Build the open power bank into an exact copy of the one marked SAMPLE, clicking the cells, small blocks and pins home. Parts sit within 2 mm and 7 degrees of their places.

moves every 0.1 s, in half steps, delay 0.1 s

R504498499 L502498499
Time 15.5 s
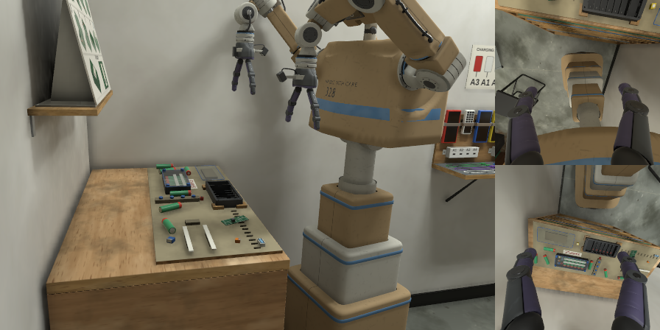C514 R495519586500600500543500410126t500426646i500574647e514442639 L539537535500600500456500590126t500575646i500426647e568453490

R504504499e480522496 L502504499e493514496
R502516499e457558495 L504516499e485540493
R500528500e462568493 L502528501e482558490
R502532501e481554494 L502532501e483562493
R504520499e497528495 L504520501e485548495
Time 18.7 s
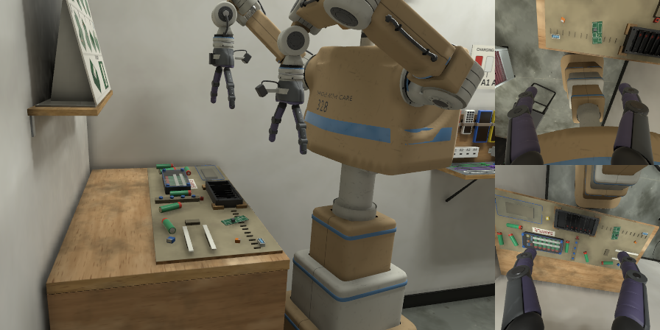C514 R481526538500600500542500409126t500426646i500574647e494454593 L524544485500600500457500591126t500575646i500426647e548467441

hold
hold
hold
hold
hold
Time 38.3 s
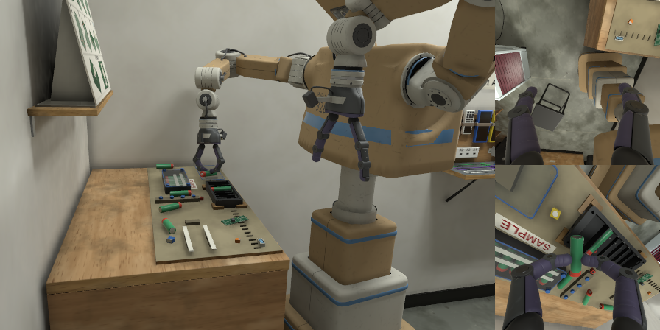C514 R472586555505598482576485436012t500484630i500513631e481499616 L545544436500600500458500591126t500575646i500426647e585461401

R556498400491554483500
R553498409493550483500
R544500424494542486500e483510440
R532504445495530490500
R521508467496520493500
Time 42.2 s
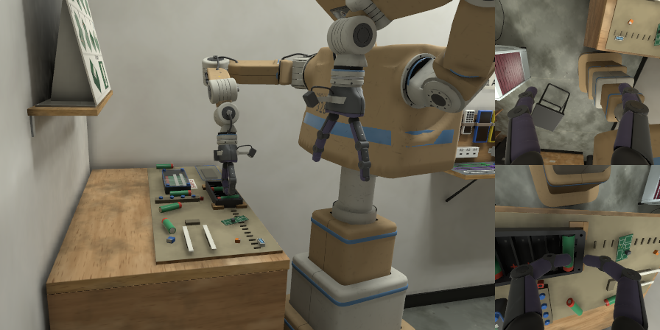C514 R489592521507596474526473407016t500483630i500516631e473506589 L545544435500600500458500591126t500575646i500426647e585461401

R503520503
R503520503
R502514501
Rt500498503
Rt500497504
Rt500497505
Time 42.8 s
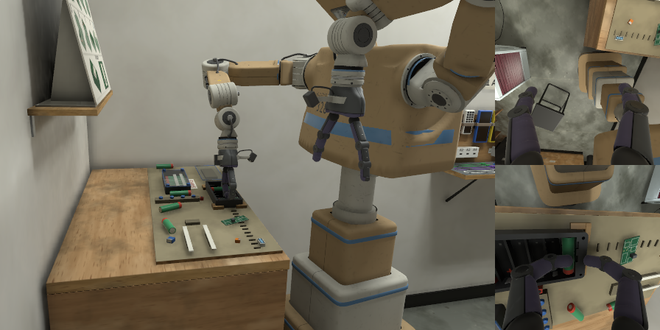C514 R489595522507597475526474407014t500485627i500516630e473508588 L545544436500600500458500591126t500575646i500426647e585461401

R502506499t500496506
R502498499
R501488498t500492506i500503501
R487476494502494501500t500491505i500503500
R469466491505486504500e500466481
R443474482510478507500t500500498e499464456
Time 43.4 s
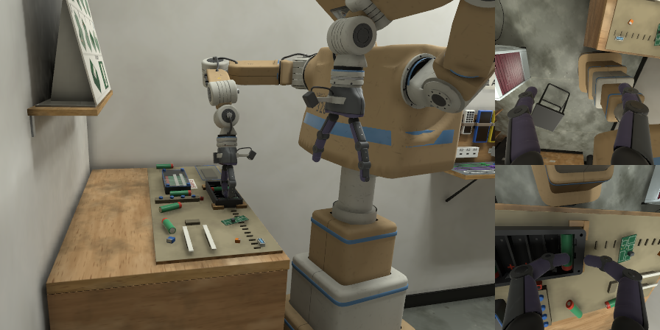C514 R488593521507597476527475407022t500479633i500518631e473506587 L545544435500600500458500591126t500575646i500426647e585461401

R418488475514472510500t500503497e500472437
R407494469515468511500e507482423
R407494469515468511500t500502498e512482414
R410498472514470509500t500501499e518486407
R414498474514470509500
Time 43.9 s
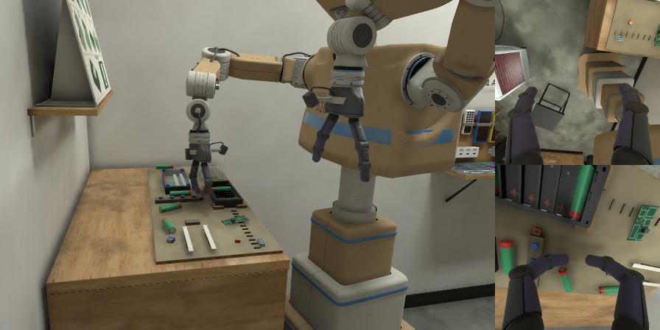C514 R469590515505599488549487414023t500480631i500519631e474499570 L545544435500600500458500591126t500575646i500426647e585461401

R431500479512476508500
R450504485508482507500
R471510493505488506500
R488514498503494505500
R498512501501498502500
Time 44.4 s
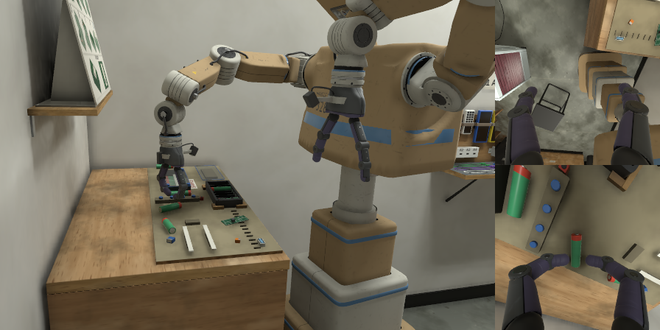C514 R449591509501600499568499427022t500480630i500519631e481501550 L545544435500600500458500591126t500575646i500426647e585461401

R501508502
R503504503
hold
hold
hold
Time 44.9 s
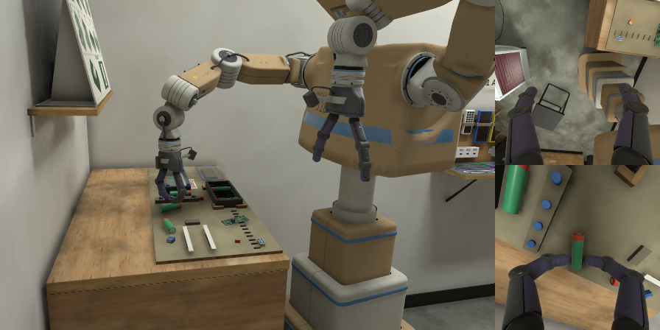C514 R449594509500600500569500427022t500480630i500519631e482503548 L545544435500600500458500591126t500575646i500426647e585461401

hold
hold
R503498505
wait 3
R505504504500502500500
R505512504
R503516503499502502500
R501514502
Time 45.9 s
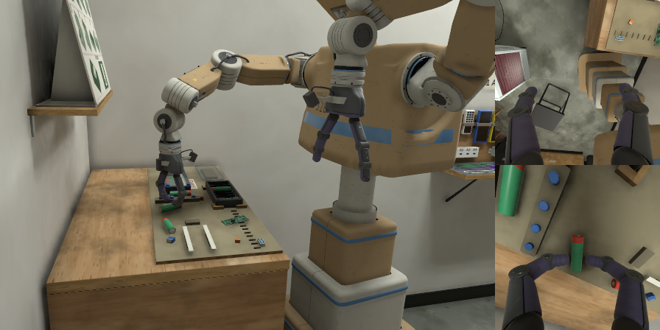C514 R449595509501600500568500427022t500480630i500519631e482504548 L545544435500600500458500591126t500575646i500426647e585461401

R503512505
R503506505t500505500i500495500
R503502503
Ri500495500
Rt500503500i500495500
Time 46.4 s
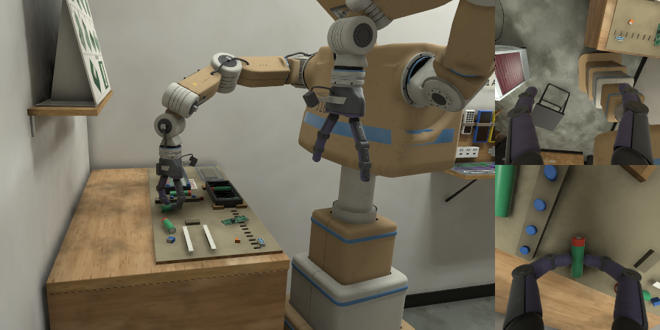C514 R449599509500600500568500426014t500484630i500515631e482506548 L545544435500600500458500591126t500575646i500426647e585461401

R503496503t500498500i500498500
Rt500500499i500497498
Rt500503497i500493496
Rt500506496i500491494
Rt500505497i500491495
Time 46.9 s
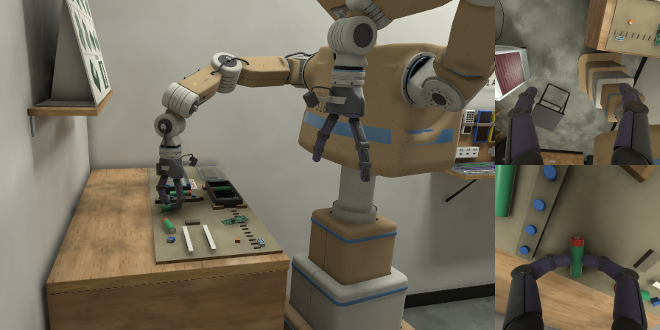C514 R449598509500600500568500426012t500484630i500513630e482506548 L545544435500600500458500591126t500575646i500426647e585461401

R503492505500494500500t500506497i500490495
R503484505500488500500
R506476506500474500500t500507497
R511470512502460501500
R517464520502446499500
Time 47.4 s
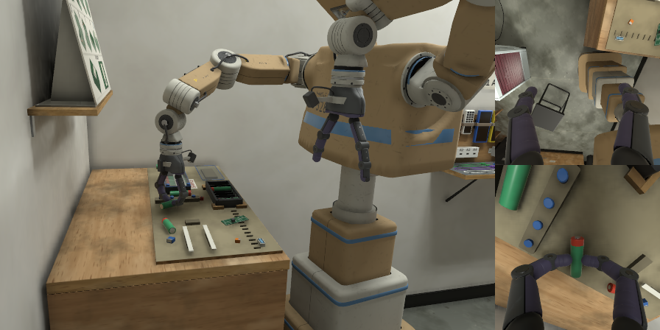C514 R449595509500600500578501437012t500484630i500513631e482503549 L545544435500600500458500591126t500575646i500426647e585461401

R525464528502434499500
R531470537502430499500
R534478540504428499500e488470538
R534484540505428497500e492474533
R536488540503430497500e495474530
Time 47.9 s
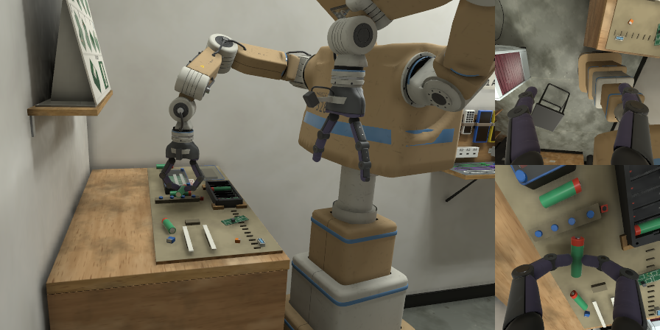C514 R456588517498600503600502495012t500485630i500513631e478492559 L545544435500600500458500591126t500575646i500426647e585461401

R538490541503430497500e492488533
R536492540505430497500
R534496540505430497500
R536498540504428495500e496492526
R538498539504428495500e496498528
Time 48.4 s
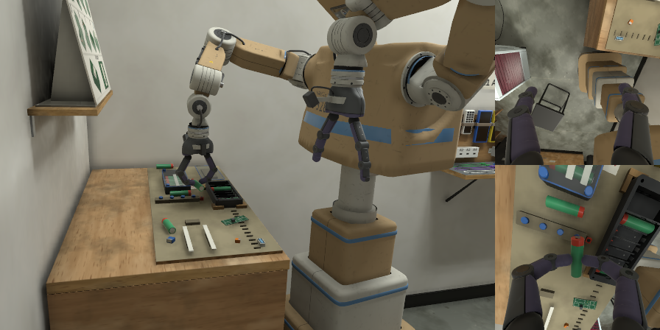C514 R466587528498600505581499558012t500485630i500513631e477487568 L545544435500600500458500591126t500575646i500426647e585460401

R538496541504428495500
R536496540506428495500
R536498540506430495500
R536498540504430495500e499496523
R534498538504430495500e496506526
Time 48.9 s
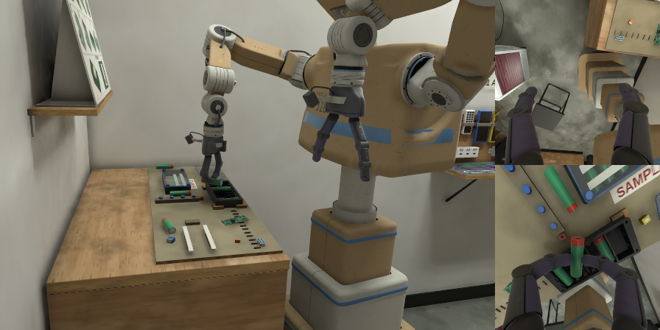C514 R475587538497600508527493596012t500485630i500513631e476484575 L545544435500600500458500591126t500575646i500426647e585461401

R533500535506436494500
R527504529506448495500
R519506520503462497500
R513506512501474496500
R506508506501486498500
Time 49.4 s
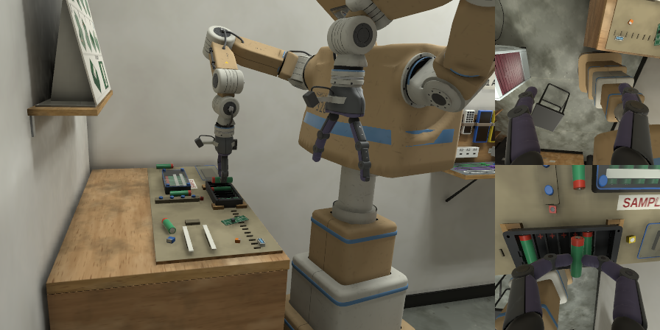C514 R482588546497599510478490597012t500485630i500513631e476484580 L545544435500600500458500591126t500575646i500426647e585461401

R503510503e496516501
R501508502e495520503
R502504501e494520505
R502502501500500500500
R502500501
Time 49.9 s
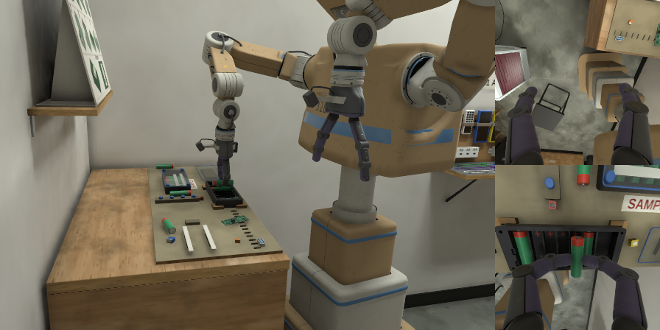C514 R482590546497599510474490596012t500485630i500513631e475488581 L545544435500600500458500591126t500575646i500426647e585461401

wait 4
R500496500
hold
hold
R502498501
hold
R502500501499500502500
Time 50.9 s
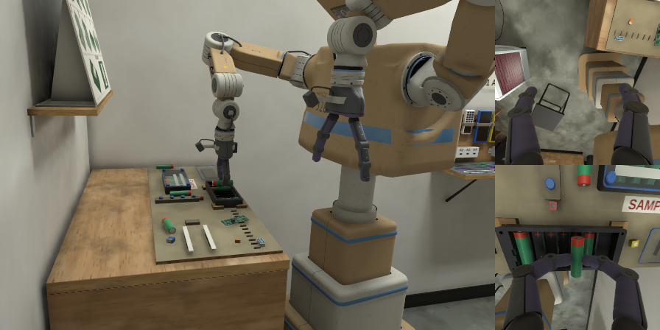C514 R482591546497599510474490596012t500485630i500513631e475489581 L545544435500600500458500591126t500575646i500426647e585461401

R500506500498500508500
R499512502496500513500
R501510502496498511500
R503506503
R504508501501500496500
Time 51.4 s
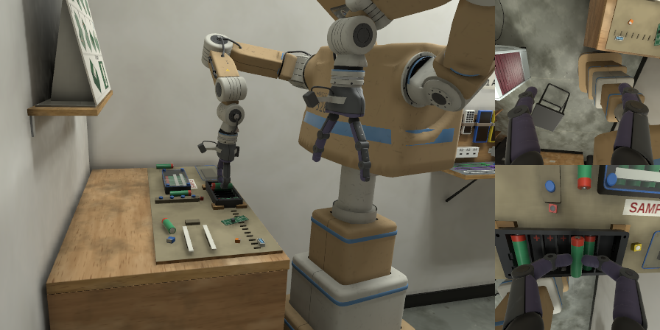C514 R482593546490599508474490596012t500485630i500513631e474490580 L545544435500600500458500591126t500575646i500426647e585461401

R502510501504500489500
R500510500504500489500
R499508502502500492500t500505497i500492496
Rt500502499i500497499
Rt500499500i500501500
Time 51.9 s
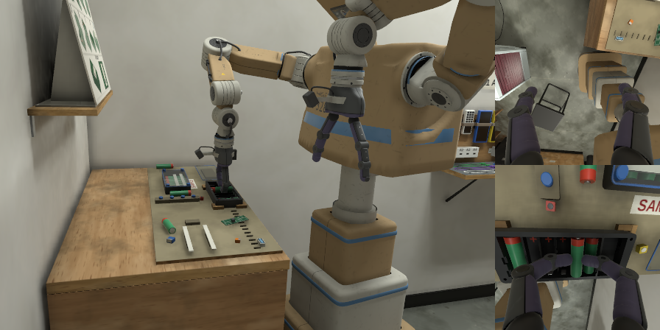C514 R482596546497599510473489596012t500485630i500513631e474493579 L545544435500600500458500591126t500575646i500426647e585461401

Rt500498500i500502500
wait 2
Ri500501500
R502488499t500501500i500501500
R504480493498500499500
R506482487489500496500
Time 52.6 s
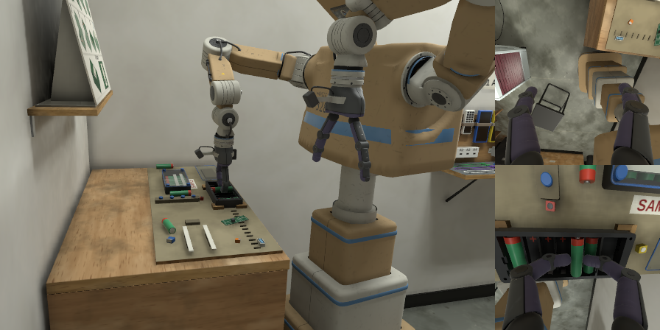C514 R482595546497599510473489596016t500483630i500515631e474492579 L545544435500600500458500591126t500575646i500426647e585461401

R507490483480500496500
R505504491484500497500
R504516499
R502520501
R502520501
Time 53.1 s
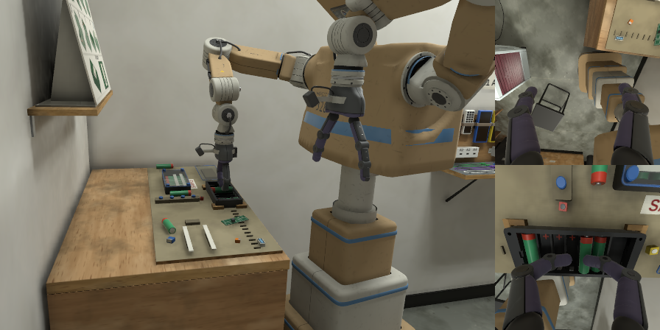C514 R483595543500600500473500596015t500484630i500515630e474493585 L545544436500600500458500591126t500575646i500426647e585461401

R502514501
Ri500502503
Ri500503505
hold
Ri500503506
R502496501i500504507
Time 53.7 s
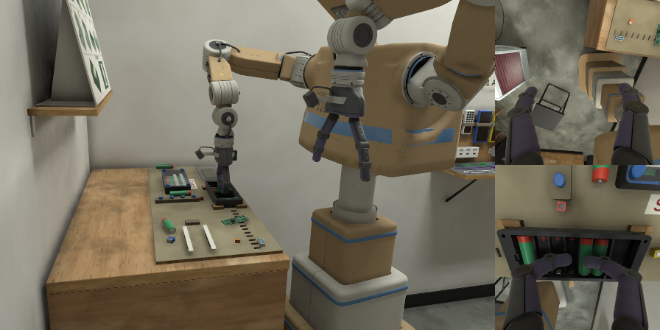C514 R483597543499600501473499596014t500484630i500515627e473494585 L545544435500600500458500591126t500575646i500426647e585461401

R502484501498504499500t500499500i500505507
R495472509500516500500i500506506
R488462519502532501500i500504502
R474466536504550501500i500499498
R461476551506562502500i500497496e507484538
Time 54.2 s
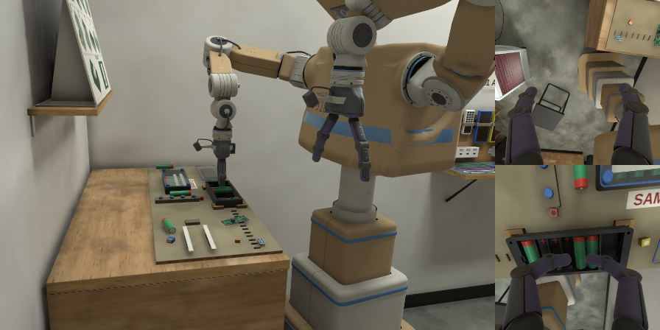C514 R480590545499600501490499599020t500483630i500520634e474491588 L545544435500600500458500591126t500575646i500426647e585461401

R455486557507568504500
R455490559506568506500
R455494559506568506500
R455496559506568506500
R453498559506568508500
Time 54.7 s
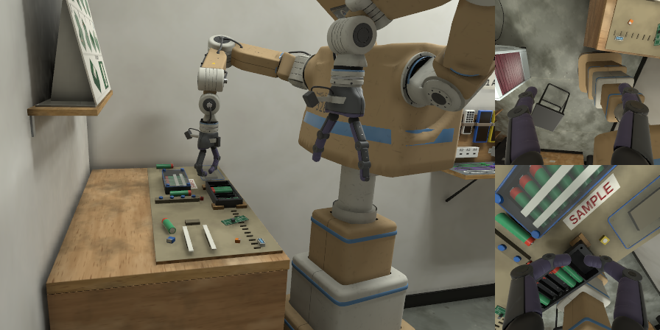C514 R468588561498600507552495586018t500483630i500517631e476489600 L545544436500600500458500591126t500575646i500426647e585461401

R453498559505568510500
R454498561505568510500
R455498559505568512500e506502521
R455498559505568512500
R455496557505566512500
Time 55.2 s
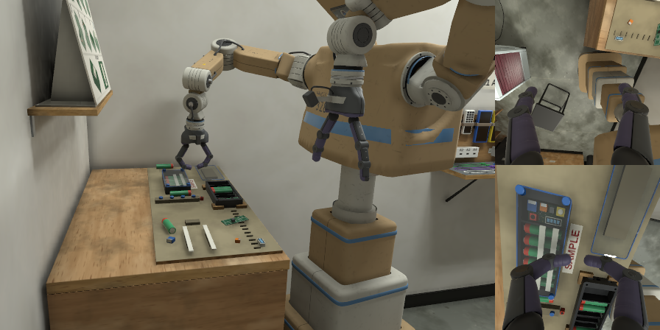C514 R455588577497599513593498537018t500483630i500517631e478491608 L545544436500600500458500591126t500575646i500426647e585461401

R454498561504568514500
R453498557504566514500
R455496557504566514500
R455496557504566516500
R455496557503566518500
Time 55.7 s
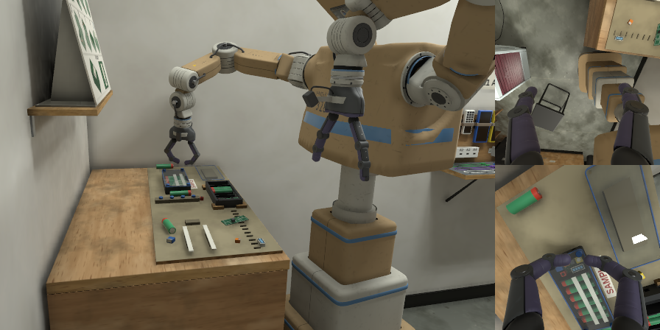C514 R442588594496598519596509474018t500483630i500517631e480494612 L545544436500600500458500591126t500575646i500426647e585461401

R455498557503566518500
R455498557503564518500
R455496557503564518500
R456498554502562520500
R459502550502560520500
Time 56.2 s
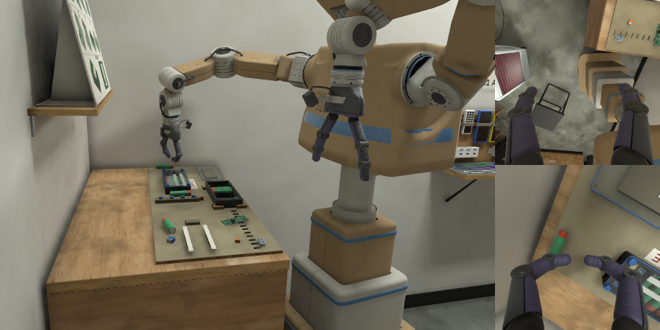C514 R429588610494597524560523424018t500483630i500517631e479498611 L545544436500600500458500591126t500575646i500426647e585461401

R469508539504548516500
R479512529502536513500
R489512515501522509500
R496512505500514506500
R502510499
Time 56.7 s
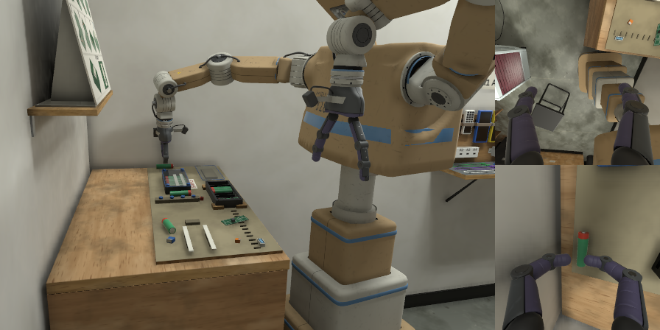C514 R422592619493596527527528408018t500483630i500517631e476504606 L545544436500600500458500591126t500575646i500426647e585460401

R504508499
hold
hold
R502496499
hold
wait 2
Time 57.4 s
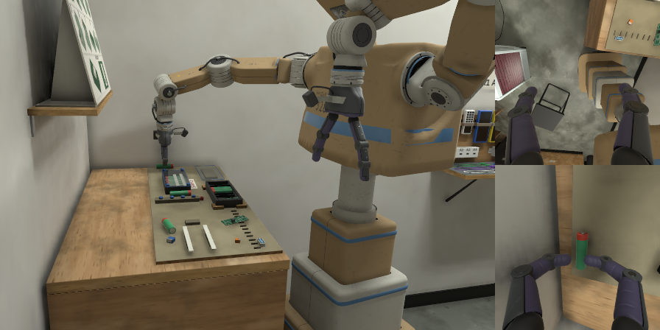C514 R421594619492596528526529408018t500483630i500517631e476505605 L545544436500600500458500591126t500575646i500426647e585460401

hold
R505496497
R507494498
R505494497
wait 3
R506504500502498501500t500498500i500502500
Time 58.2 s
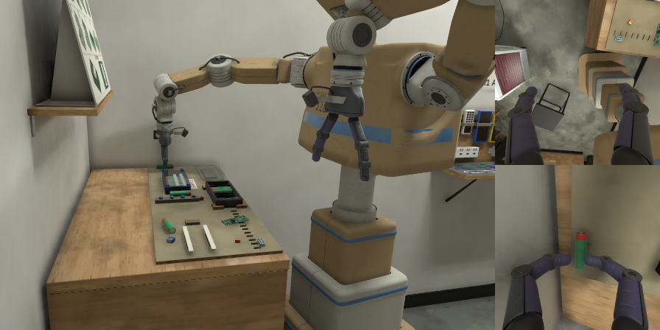C514 R422594618492596528526529408018t500483630i500517631e476505605 L545544436500600500458500591126t500575646i500426647e585460401

R508510500
R506514500
R504514499
R504510499
R504506499t500506500i500495500
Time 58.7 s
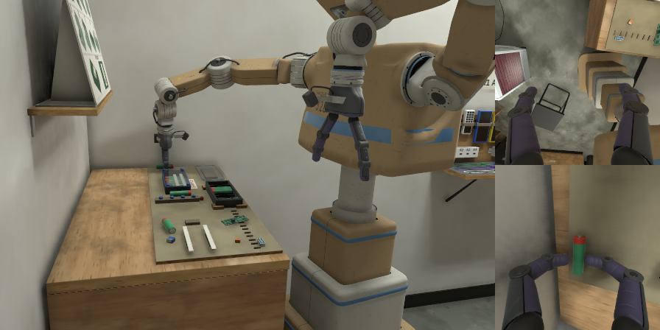C514 R422597618492596528526530408021t500481630i500519631e476507605 L545544436500600500458500591126t500575646i500426647e585460401

hold
Ri500495500
Rt500498500i500495500
Rt500500499i500497498
Rt500503497i500494496
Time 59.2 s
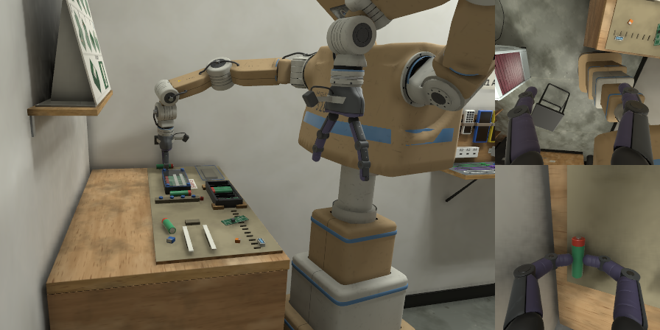C514 R422598618492596528526529408013t500485631i500515631e476508605 L545544436500600500458500591126t500575646i500426647e585460401

Rt500507496i500492495
hold
R504494499500498500500t500507497i500491496
R505488497501494498500
R506480495501488496500i500490495
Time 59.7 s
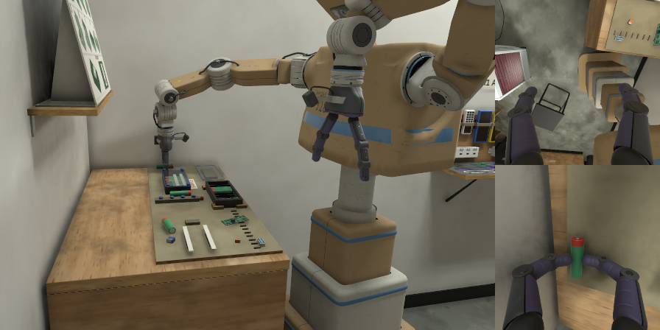C514 R422598618492596528527529408012t500485630i500514630e476508605 L545544436500600500458500591126t500575646i500426647e585460401

R512468489500476494500e500470506
R521460479501464490500 Le498502501
R534460462501450484500
R545466449502438480500e507462512
R550470440502432480500
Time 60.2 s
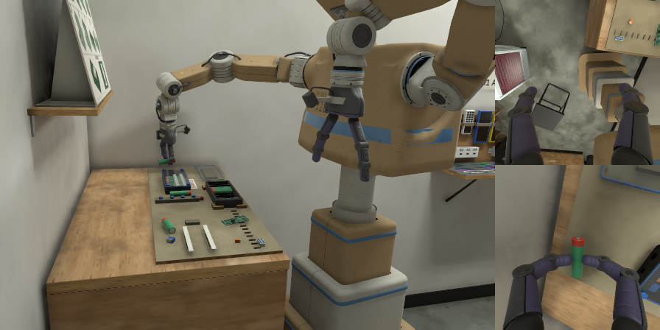C514 R426592614492596527553527420012t500485630i500514631e478501610 L545544436500600500458500591126t500575646i500426647e585461401

R555480437502432480500
R553486437500432481500
R553490437500434481500
R553492437500432481500
R553494435500432481500
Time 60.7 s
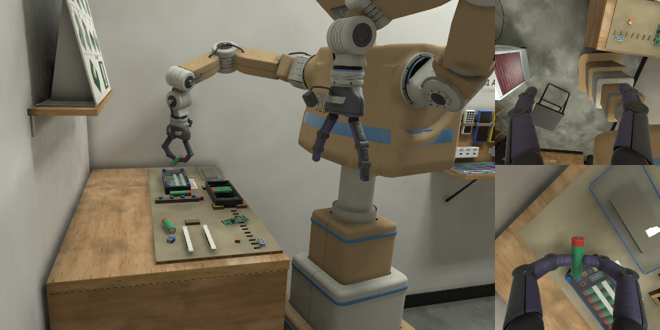C514 R439587597493597523594515468012t500485630i500514631e479493612 L545544436500600500458500591126t500575646i500426647e585461401

R553496435499432483500
R553498437501432484500
R553496437501432484500e491484468
R553496437499432483500
R553496437498432485500
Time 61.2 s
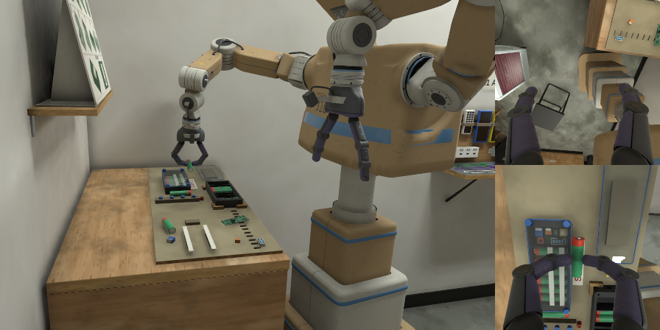C514 R453587580494598520595499532012t500485630i500514631e478490606 L545544436500600500458500591126t500575646i500426647e585461401

R553498437498432487500
R553498437498430487500
R553498437498432487500
R553498437500432487500
R552496439500432487500e495492440
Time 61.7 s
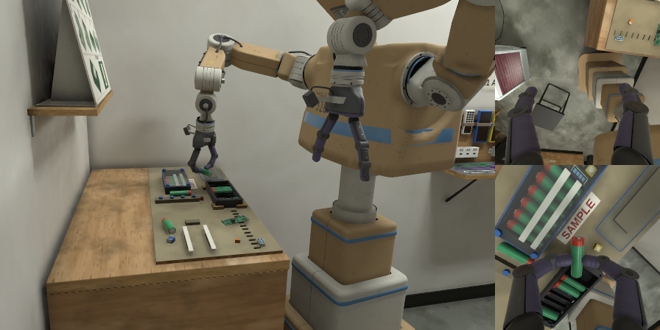C514 R466587562495599515555490583012t500485630i500514631e476488596 L545544436500600500458500591126t500575646i500426647e585461401

R550496438497432489500e499490443
R552498439497432489500e501490444
R546500447499440491500e501496448
R539500453498448493500
R529504467498462493500
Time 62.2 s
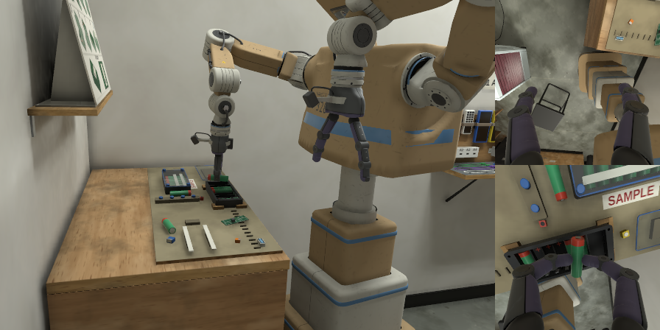C514 R479587546496599512496488599012t500485630i500514631e475486580 L545544435500600500458500591126t500575646i500426647e585461401

R518508481497474495500
R509510492499486498500
R504510499
R501508502
R499506502
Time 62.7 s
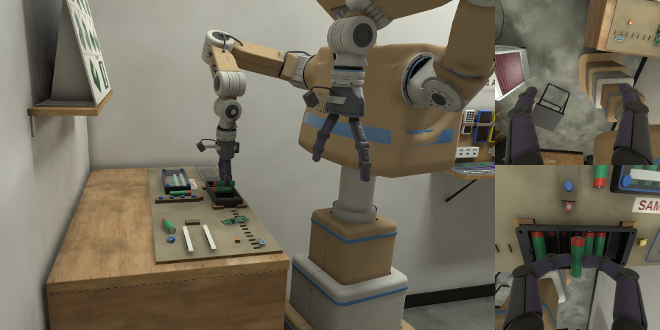C514 R484590540497599511474489596012t500485630i500514631e475488575 L545544435500600500458500591126t500575646i500426647e585461401

hold
hold
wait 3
R501498504
hold
hold
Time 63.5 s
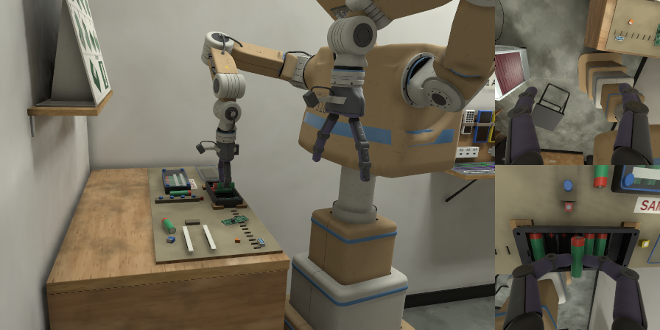C514 R483591541497599511474489596012t500485630i500514631e475489575 L545544435500600500458500591126t500575646i500426647e585461401

hold
R500506500497498510500
R498512501495496517500
R501510502496498513500
R506506502
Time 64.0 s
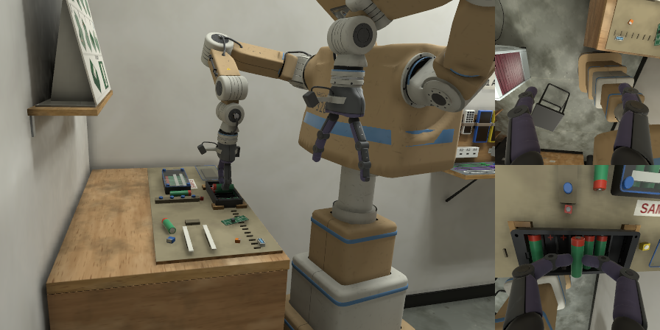C514 R483592541491599509474489596012t500485630i500514631e475490574 L545544435500600500458500591126t500575646i500426647e585461401

R504508501501500496500
R501512502503500490500
R499510502503500490500
R500508500502500492500t500505497i500492496
Rt500502499i500497499
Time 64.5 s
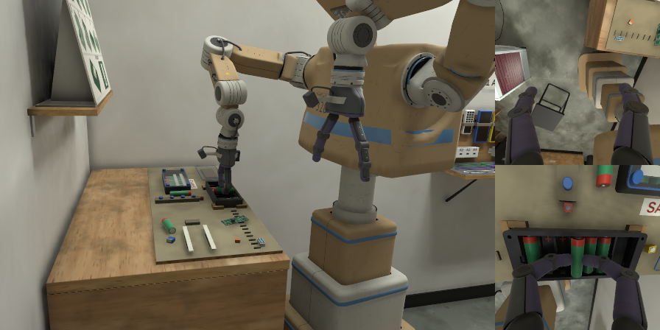C514 R483596541494599510473489596012t500485630i500514631e474493574 L545544435500600500458500591126t500575646i500426647e585461401

Rt500499500i500501500
Rt500498500i500502500
hold
hold
R501496502
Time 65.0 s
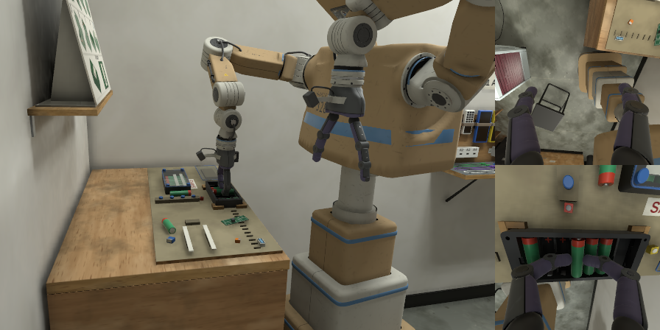C514 R483596541496599510473489596015t500483630i500515631e474493573 L545544435500600500458500591126t500575646i500426647e585461401

R504488499
R506478495498500499500
R505482489489500495500
R507492485480502492500
R505506491485500493500
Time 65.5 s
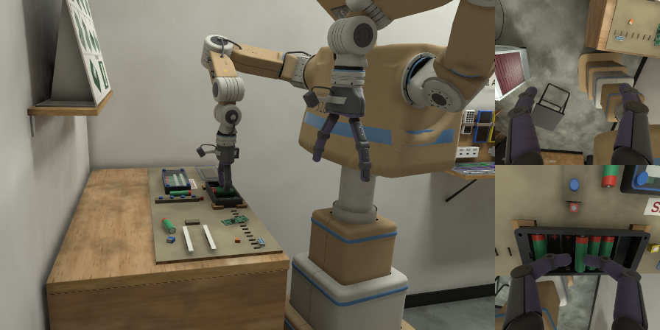C514 R484593539498600505473495596016t500483630i500516631e474491576 L545544435500600500458500591126t500575646i500426647e585461401

R502516499494500498500
R502520501
R502520501
R502514501i500502503
R502508501498500499500i500503504
